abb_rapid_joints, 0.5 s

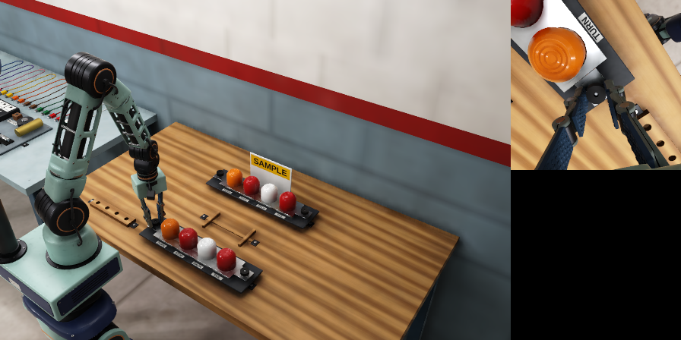R joints 13 21 18 140 -16 21 -48, 339 22 67, 1 1 -100, -92 40 0, 26. Torso joints 440. Base. Camera -475 -1001 1190, 65 48 -59, 59 -81 -1
MoveAbsJ [12.7,20.5,17.6,139.7,-15.7,21.0,-47.9], vmax, fine, tool0;
g_MoveTo 26.3;
Set_torso [440.3];
Set_base [0.0,0.0,0.0];

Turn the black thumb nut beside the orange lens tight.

MoveAbsJ [-1.9,20.1,1.9,139.2,-0.9,20.6,-1.2], vmax, fine, tool0;
g_MoveTo 19.9;
Set_base [0.0,-0.1,0.0];
